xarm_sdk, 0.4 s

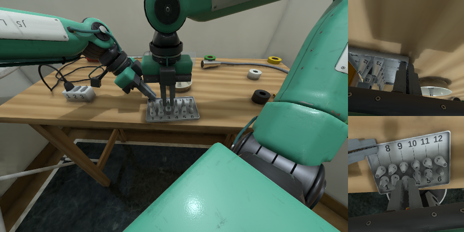R 344 -240 52, 0 0 -100, -61 -79 0, 9. L 434 -242 22, -35 -45 -82, 79 -61 0, 2. Camera 114 -57 283, 53 -47 -71, -67 -75 0
right.set_servo_cartesian([343.6, -239.5, 51.9, -179.8, 0.0, -37.8])
right.set_gripper_position(72)
left.set_servo_cartesian([434.0, -241.5, 21.8, 179.9, 35.0, 52.2])
left.set_gripper_position(17)

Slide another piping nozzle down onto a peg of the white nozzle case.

right.set_servo_cartesian([344.1, -239.6, 36.1, -179.8, 0.0, -37.8])
right.set_gripper_position(63)
left.set_servo_cartesian([434.0, -241.4, 21.8, 179.7, 35.0, 52.1])
left.set_gripper_position(30)
